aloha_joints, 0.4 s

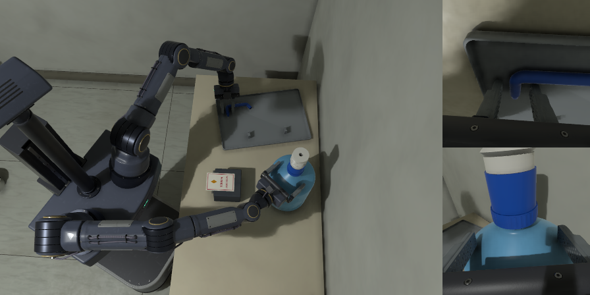R joints -30 95 20 33 67 24 65, 602 402 235, 27 94 -20, 96 -28 0, 110. L joints 94 57 24 63 -3 64 -136, 202 641 19, 29 -41 -86, 82 58 0, 36. Torso joints 588. Base. Camera 667 -158 1565, -23 36 -90, 86 51 -2
[1.640, 0.999, 0.421, 1.101, -0.049, 1.121, -2.382, 0.33, -0.517, 1.653, 0.358, 0.571, 1.175, 0.424, 1.137, 1.00, 0.588, 0.000, 0.000, 0.000]

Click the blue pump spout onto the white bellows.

[1.640, 1.001, 0.422, 1.101, -0.048, 1.119, -2.383, 0.00, -0.519, 1.654, 0.353, 0.569, 1.173, 0.425, 1.144, 1.00, 0.587, 0.000, 0.000, -0.001]
